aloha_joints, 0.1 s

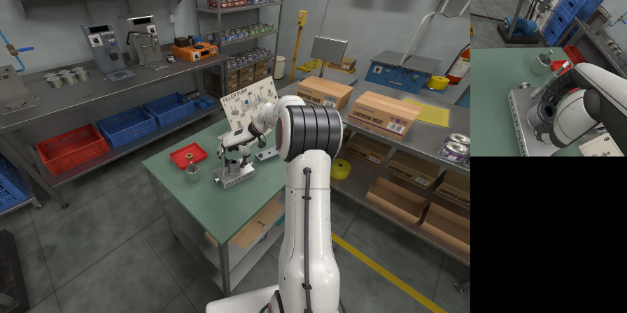R joints 14 35 87 26 69 -122, 689 -6 83, 1 2 -100, 42 91 2, 53, tips 21 26 177, 34 100 178, 8 100 178, -14 61 80, -31 59 73. Torso joints 520. Base. Head -13 42. Camera 24 138 743, 72 -16 -67, -22 -98 0
[0.236, 0.619, 1.511, 0.462, 1.204, -2.130, 0.39, 0.021, 0.026, 0.177, 0.034, 0.100, 0.178, 0.008, 0.100, 0.178, -0.014, 0.061, 0.080, -0.031, 0.059, 0.073, 0.520, 0.000, 0.000, 0.000, -0.221, 0.737]

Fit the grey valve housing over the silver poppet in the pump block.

[0.237, 0.620, 1.512, 0.463, 1.203, -2.132, 0.41, 0.021, 0.024, 0.177, 0.034, 0.102, 0.179, 0.008, 0.102, 0.178, -0.014, 0.061, 0.079, -0.030, 0.059, 0.073, 0.520, 0.000, 0.000, 0.000, -0.223, 0.736]
